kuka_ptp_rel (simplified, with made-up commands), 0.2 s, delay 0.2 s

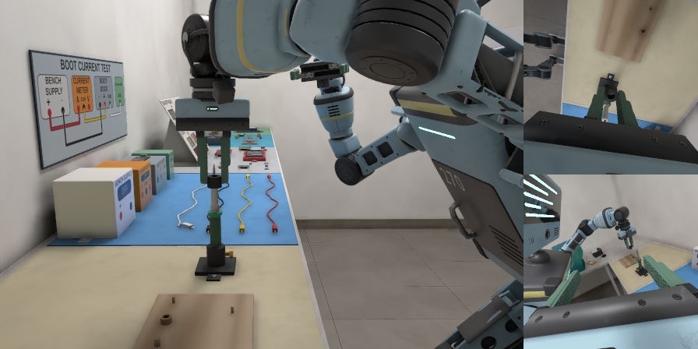R joints 64 46 30 125 -54 84 -5, 365 -285 357, 27 96 -8, 95 -27 -12, 110. L joints 149 23 -107 78 114 -90 144, 582 137 189, 0 1 -100, 100 5 0, 21. Torso joints 327. Camera 513 830 336, -1 -98 -21, -100 1 0

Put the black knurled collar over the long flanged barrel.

R: PTP_REL {A1 0.04, A2 0.00, A3 -0.17, A4 0.04, A5 -0.10, A6 -0.08, A7 0.01}
L: PTP_REL {A1 -0.08, A2 -3.96, A3 0.55, A4 -4.46, A5 1.01, A6 -1.17, A7 0.95}
L: GRIP(0.0)
